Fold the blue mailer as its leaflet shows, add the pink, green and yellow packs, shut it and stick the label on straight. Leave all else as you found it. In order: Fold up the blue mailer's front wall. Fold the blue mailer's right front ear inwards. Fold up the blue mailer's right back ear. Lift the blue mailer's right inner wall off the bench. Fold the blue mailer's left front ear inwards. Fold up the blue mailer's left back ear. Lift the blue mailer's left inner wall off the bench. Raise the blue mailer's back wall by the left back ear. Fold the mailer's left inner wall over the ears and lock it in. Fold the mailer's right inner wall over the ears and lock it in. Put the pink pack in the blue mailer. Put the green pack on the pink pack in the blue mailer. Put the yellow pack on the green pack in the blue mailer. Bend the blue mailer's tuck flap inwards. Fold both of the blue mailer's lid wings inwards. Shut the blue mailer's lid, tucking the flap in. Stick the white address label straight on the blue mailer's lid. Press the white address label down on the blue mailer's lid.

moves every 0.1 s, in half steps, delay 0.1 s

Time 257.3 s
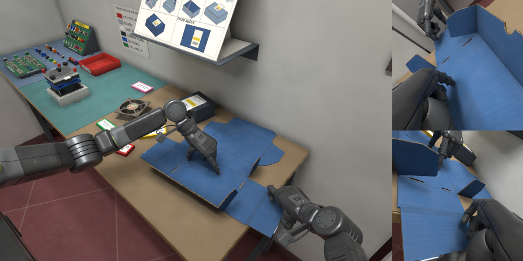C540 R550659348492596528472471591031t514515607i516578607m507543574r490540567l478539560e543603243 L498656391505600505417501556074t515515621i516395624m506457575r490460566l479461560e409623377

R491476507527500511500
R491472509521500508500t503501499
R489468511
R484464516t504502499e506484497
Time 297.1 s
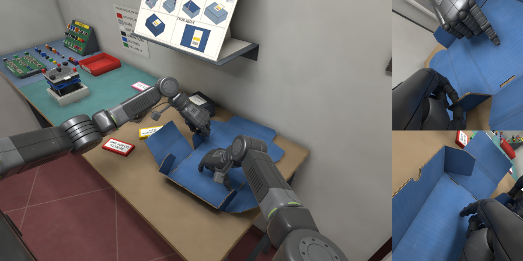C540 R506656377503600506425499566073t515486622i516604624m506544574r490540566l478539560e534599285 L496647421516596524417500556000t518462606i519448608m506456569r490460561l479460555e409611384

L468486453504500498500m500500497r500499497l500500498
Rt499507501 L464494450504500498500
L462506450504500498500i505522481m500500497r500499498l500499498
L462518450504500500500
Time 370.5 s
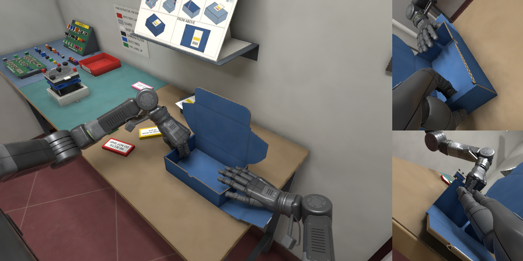C540 R525661359457582538432443546029t556604574i527643597m504653602r482645598l461621588e534618266 L476650400509599512423499564003t516463623i518445623m507444622r490457556l478459551e389624382

R492444503488508499500l500499501
R485440506481516496500l500502498 L498504500
R475448507475524495500l500503496e526458465
R473454507473528495500l500503496
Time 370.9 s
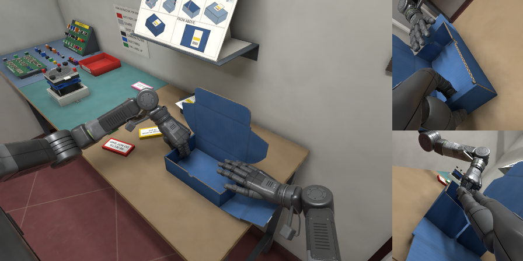C540 R524653359459585534434447553029t556604574i527643597m504653602r482645598l460619590e537614262 L477650400508599512423499564003t516463623i518445623m507444622r490457556l478459551e389624382

R471460507473528495500l500503496
R471462509473528495500
R471464509473528495500
R471462511471528495500
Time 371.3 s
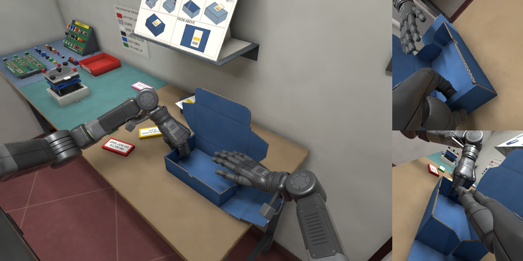C540 R519645361468592524444461573029t556604574i527643597m504653602r482645598l460622585e541605257 L477650400508599512423499564003t516463623i518445623m507444622r490457556l478459551e389624382

R471462511471528495500
R471462511471530495500
R471464509473530495500e509436525
R471464509473528495500
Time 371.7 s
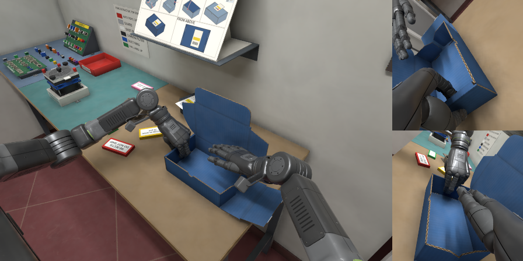C540 R514638362475596512458478588029t556604574i527643597m504653602r482645598l460623585e544594260 L477650400508599512423499564003t516463623i518445623m507444622r490457556l478459551e389624382

R481474506481520496500
R490486503
hold
hold
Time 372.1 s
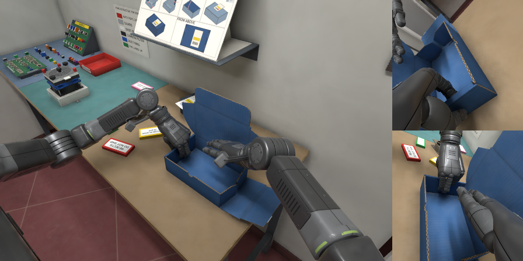C540 R511634363479598503471491595029t556604574i527643597m504653602r482645598l460623585e545585264 L477650400509599512423499564003t516463623i518445623m507444622r490457556l478459551e389624382

L498516500
L500526498t504469484i503514494m498513494
L500532498t503473487i503511495m499510495
L500538498t503476490i503509497m499508497
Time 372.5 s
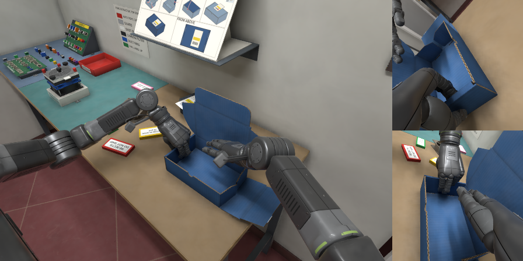C540 R511633363479598503470491595029t556604574i527643597m504653602r482645598l460623585e545585264 L477650400509599513423499564003t516463623i520445623m505445622r490457555l478459551e389624382

L500542498t502479491i500508497m501507497
L500544498t502480492i499506498m500506498
Lt502481493m500505499
Lt502481493i499505498m499504499
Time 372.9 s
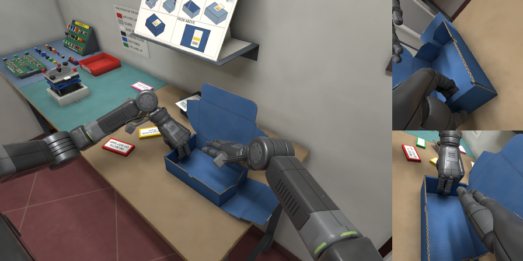C540 R510633363479598503470491595029t556604574i527643597m504653602r482645598l460623585e545585264 L477651400510598514423499564004t516465623i523446623m506446622r490457554l478459551e389624382

Lt501482494i500504499m499503499
hold
Lt501482494
L496538498
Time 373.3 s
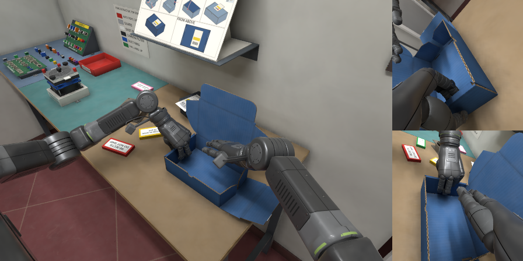C540 R510633363479598503470491595029t556604574i527643597m504653602r482645598l460623585e545585264 L477651400510598514423499564005t516466623i523446623m506446622r490457554l478459551e389625382

Lt501482494
hold
Lt501483494i499503499
hold
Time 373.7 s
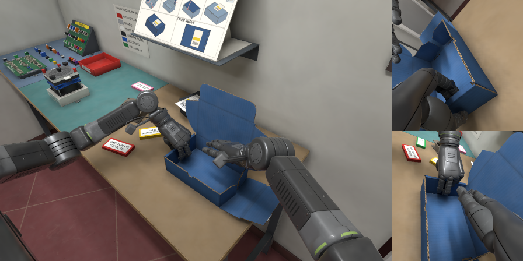C540 R510633363479598503470491595029t556604574i527643597m504653602r482645598l460623585e545585264 L477651400510598514423499564005t515466623i523447623m506446622r490457554l478459551e389625382

hold
hold
hold
R530496480501490494500 L496534498
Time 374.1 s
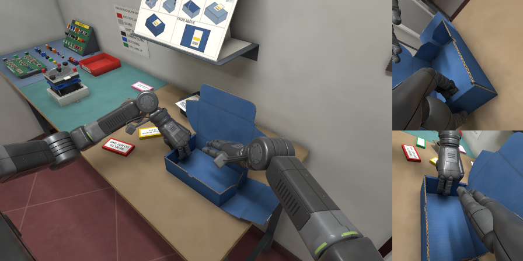C540 R511633363479598503470491595029t556604574i527643597m504653602r482645598l460623585e545585264 L477651400510598514423499564005t515466623i522446624m506446622r490457554l478459551e389625382

R560492459507480489500 L496530498
R580490442509474487500 L496528498
R580490440508472485500 L496526498
R578490443508472485500e504496449 L496524498
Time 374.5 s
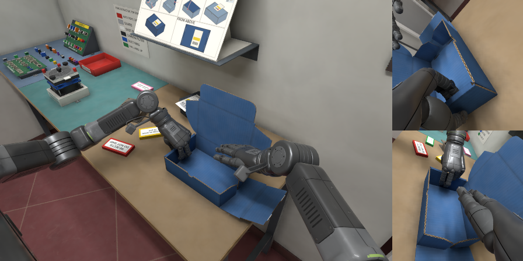C540 R522632355485599505458489590029t556604574i527643597m504653602r482645598l460623585e546586257 L477651400510599514423498564005t515466623i522446624m506446622r490457554l478459551e389625382

R576490445508472485500
R578488443508472485500
R578488441508472485500
R578490441508472485500
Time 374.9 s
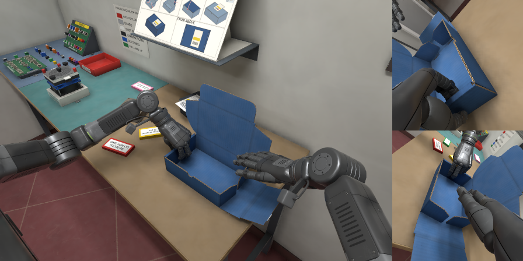C540 R537630344494599509441489580029t556604574i527643597m504653602r482645598l460623585e546586247 L477651400510599514423498564005t515466623i522446624m506446622r490457554l478459551e389625382

R572490445508474485500
R548494464505484489500
hold
hold
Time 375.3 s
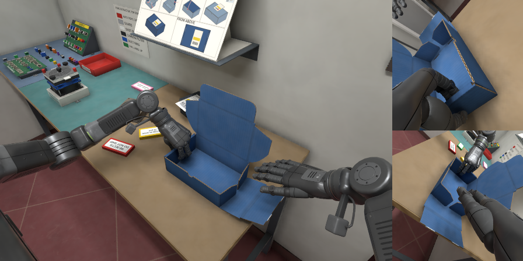C540 R550628335500599514429490570029t556604574i527643597m504653602r482645598l460623585e546586241 L477651400509599514423498564005t515466623i522446624m506446622r490457554l478459551e389625382

R498498504500500500500
hold
hold
R498500502t503498501i499499502m500500501
Rt519481511i499491510m500493506r501491508l500499502
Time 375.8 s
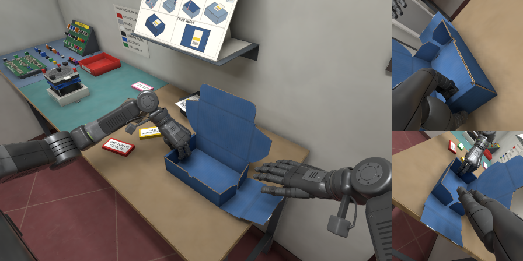C540 R550628335500599514429490570030t556604574i527643597m504653602r482645598l460623585e546586241 L477651400510599514423498564005t515466623i522446624m506446622r490457554l478459551e389625382

Rt521452530i498477520m501482515r502454523l502482514
Rt500424544i497468523m502465520r506410506l511439515
Rt457409540i498476515m502464516r507409467l517420486
Rt441427523i499483509m501474510r505441450l514438460
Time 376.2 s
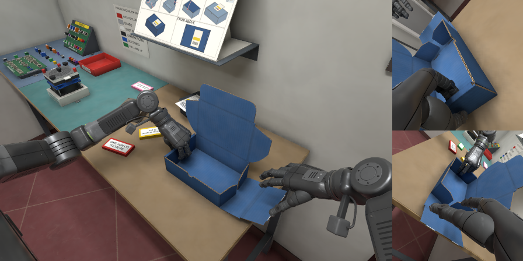C540 R550628335501599514429490570060t572548610i524618619m506628620r486576617l467583604e546586241 L477651400510599514423498564005t515466623i522446624m506446622r490457554l478459551e389625382

Rt457459506m500485503
Rt481480497l505498481
Rt491492498r500500494l502500495
R509512493500498498500t494498499i500497501m500497500r500501496l501500498e499496494
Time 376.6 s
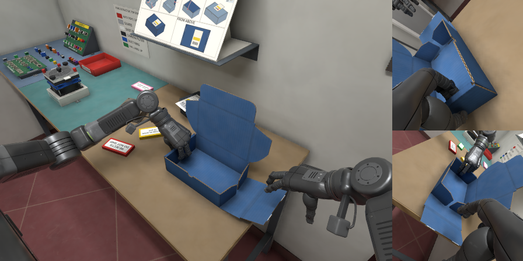C540 R550628335500599514429490570096t521491624i524607624m506607625r490539570l478539561e546586241 L477651400510599514423498564005t515466623i522446624m506446622r490457554l478459551e389625382

R527534475500498496500r500500498
R540556461498498496500t498504501i500495501m500495500r500500498
R540572461498498496500t499511503i500495502m500494501r500500498l500500499
R525578475t500503501i500497500m500498500r500500499l501500500
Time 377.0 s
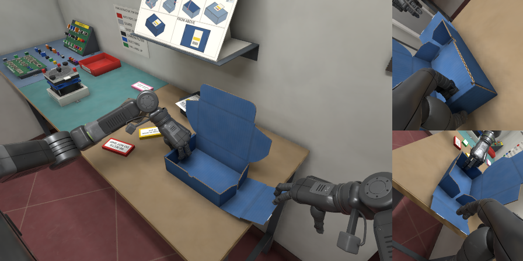C540 R555636330502599513428492569096t515491624i524602625m506603625r490540567l479539560e546587239 L477651400510599514423498564005t515466623i522446624m506446622r490457554l478459551e389624382

R509584493t500504501i500498500m500498500
R485568514500500498500t500513502i499493501m500493500r500501498l500500499
R466536534t500498499i500499500m500499500r500501500l500500501e500510518
R456496541t500499499i500496500m500495500
